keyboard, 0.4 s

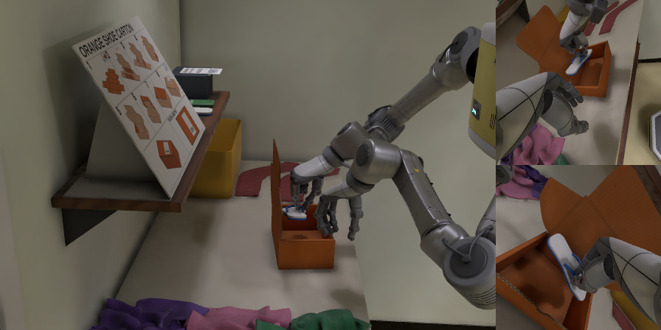R 155 674 1485, -11 98 18, -98 -8 -16, 0, tips 17 42 134, 17 59 136, 7 49 68, -11 47 60. L 232 645 1275, 6 100 -6, 67 -9 -74, 40, tips 14 -23 134, 25 -79 135, 7 -78 135, -11 -79 132. Base. Camera 803, 0 35 94, 100 -1 0

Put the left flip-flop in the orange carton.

R> a10 f56 s1 i2 thumb 1 11 -6 index 2 -11 -6 L> x1
